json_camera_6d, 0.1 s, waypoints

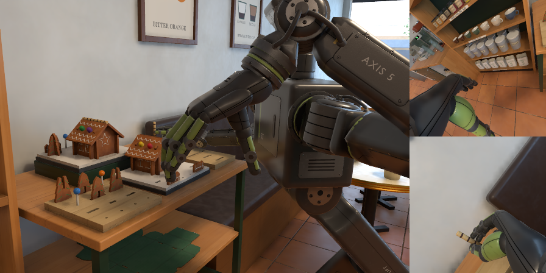R -223 -24 1638, -98 2 -21, -21 -22 95, 8, tips 15 32 125, 24 54 126, 7 55 126, -10 40 66, -21 39 60. L 12 43 490, -2 97 22, 99 -1 14, 96, tips 15 12 123, 21 -106 124, 4 -106 125, -13 -107 122, -28 -104 102. Base. Camera 1236, 2 -97 -22
{"right": {"position": [-0.223, -0.024, 1.638], "rotation": [0.030, -0.975, -0.220, -0.211, -0.221, 0.952], "gripper": 0.008, "thumb": [0.015, 0.032, 0.125], "index": [0.024, 0.054, 0.126], "middle": [0.007, 0.055, 0.126], "ring": [-0.010, 0.040, 0.066], "little": [-0.021, 0.039, 0.060]}, "left": {"position": [0.012, 0.043, 0.490], "rotation": [-0.133, -0.223, 0.966, 0.991, -0.006, 0.135], "gripper": 0.096, "thumb": [0.015, 0.012, 0.123], "index": [0.021, -0.106, 0.124], "middle": [0.004, -0.106, 0.125], "ring": [-0.013, -0.107, 0.122], "little": [-0.028, -0.104, 0.102]}, "base": [0.000, 0.000, 0.000]}

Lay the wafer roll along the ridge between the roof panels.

{"right": {"position": [-0.223, -0.024, 1.638], "rotation": [0.029, -0.976, -0.216, -0.216, -0.217, 0.952], "gripper": 0.000, "thumb": [0.016, 0.041, 0.123], "index": [0.023, 0.053, 0.125], "middle": [0.007, 0.054, 0.124], "ring": [-0.010, 0.040, 0.063], "little": [-0.021, 0.039, 0.057]}, "left": {"position": [0.012, 0.043, 0.489], "rotation": [-0.133, -0.223, 0.966, 0.991, -0.007, 0.135], "gripper": 0.096, "thumb": [0.015, 0.012, 0.123], "index": [0.021, -0.106, 0.124], "middle": [0.004, -0.106, 0.125], "ring": [-0.013, -0.107, 0.122], "little": [-0.028, -0.104, 0.102]}, "base": [0.000, 0.000, 0.000]}
